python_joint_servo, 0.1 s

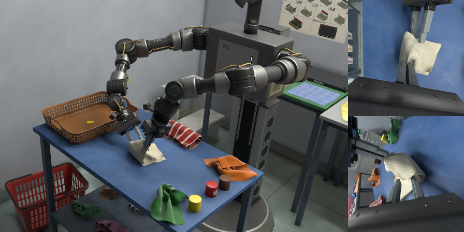R joints 77 41 -107 84 -16 28 -75, 593 -143 45, 12 84 -53, 65 -47 -60, 27. L joints 96 0 -113 68 -48 13 61, 623 -57 90, 13 -36 -93, -95 21 -21, 4. Torso joints 704. Base. Camera 1591 918 947, -67 -58 -47, -68 73 7
right.servo_j([1.345, 0.724, -1.865, 1.466, -0.274, 0.493, -1.306])
right.gripper.move(0.027)
left.servo_j([1.679, -0.008, -1.969, 1.187, -0.836, 0.234, 1.061])
left.gripper.move(0.004)
torso.move(0.704)
base.move(0.000, 0.000, 0.000)

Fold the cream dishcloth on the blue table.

right.servo_j([1.342, 0.713, -1.861, 1.467, -0.274, 0.482, -1.302])
left.servo_j([1.679, -0.008, -1.969, 1.186, -0.836, 0.235, 1.060])
left.gripper.move(0.000)
